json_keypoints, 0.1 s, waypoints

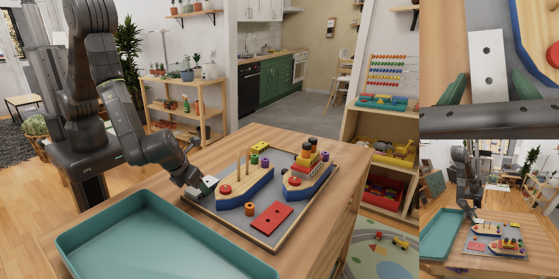R 565 122 818, 1 49 -87, 100 -2 0, 74. Base. Camera 1042 -306 1271, -63 66 -41, 74 67 -6
{"arm": {"points": [564.1, 62.5, 922.4, 518.0, 122.6, 818.1, 612.4, 120.7, 818.0]}, "base": [0.0, 0.0, 0.000]}

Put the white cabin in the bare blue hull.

{"arm": {"points": [564.0, 64.6, 919.5, 517.6, 123.6, 814.6, 612.0, 121.5, 814.2]}}
